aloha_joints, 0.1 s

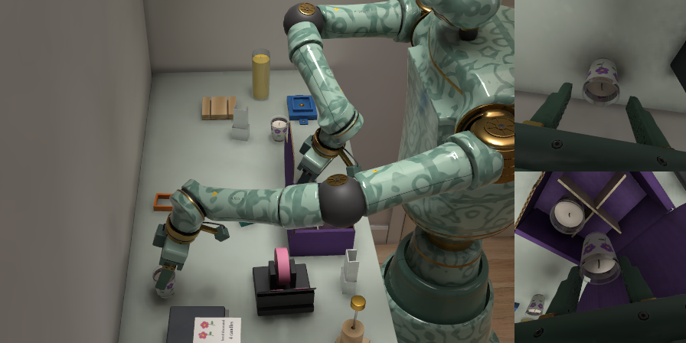R joints 104 -3 -104 104 -135 110 -72, 384 37 139, 27 -19 -94, 59 81 0, 48. L joints 92 21 -106 46 109 -64 39, 703 226 74, 34 -4 -94, 12 99 0, 70. Torso joints 323. Base. Camera 571 1191 1170, -5 -76 -65, -100 6 0
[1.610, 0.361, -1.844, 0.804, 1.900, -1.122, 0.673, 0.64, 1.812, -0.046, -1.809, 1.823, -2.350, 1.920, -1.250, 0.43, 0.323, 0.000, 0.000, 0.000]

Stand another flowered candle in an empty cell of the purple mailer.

[1.579, 0.330, -1.830, 0.736, 1.899, -1.106, 0.632, 0.64, 1.761, -0.042, -1.858, 1.803, -2.388, 1.872, -1.231, 0.38, 0.323, 0.000, 0.000, 0.000]
